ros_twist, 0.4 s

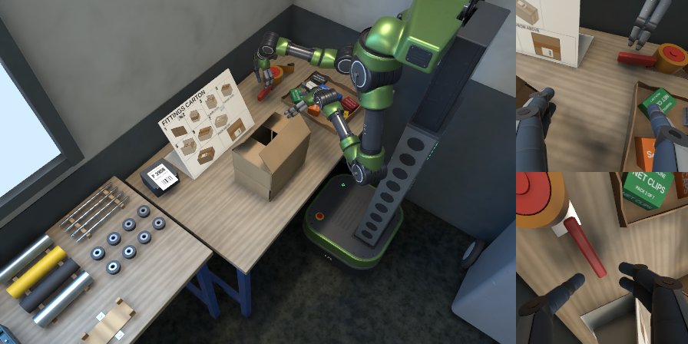R 653 13 107, -18 11 -98, -94 27 21, 48, tips 0 -33 145, 12 32 147, -12 32 146. L 431 67 137, 70 12 -71, 18 -98 0, 126, tips 0 75 146, 12 -74 146, -12 -74 147. Base. Camera -187 1175 1368, 35 -46 -82, -80 -61 1

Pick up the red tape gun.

right_twist: {linear: {x: 0.016, y: -0.099, z: -0.018}, angular: {x: -0.60, y: 0.03, z: 0.71}}
right_gripper: {position: 0.048}
right_thumb: {thumb_x: 0.000, thumb_y: 0.000, thumb_z: 0.000}
right_index: {index_x: 0.000, index_y: 0.000, index_z: 0.000}
right_middle: {middle_x: 0.000, middle_y: 0.000, middle_z: 0.000}
left_twist: {linear: {x: -0.015, y: 0.000, z: -0.009}, angular: {x: 0.00, y: 0.00, z: 0.00}}
left_gripper: {position: 0.126}
left_thumb: {thumb_x: 0.000, thumb_y: 0.000, thumb_z: 0.000}
left_index: {index_x: 0.000, index_y: 0.000, index_z: 0.000}
left_middle: {middle_x: 0.000, middle_y: 0.000, middle_z: 0.000}
cmd_vel: {linear: {x: 0.000, y: 0.000}, angular: {z: 0.000}}
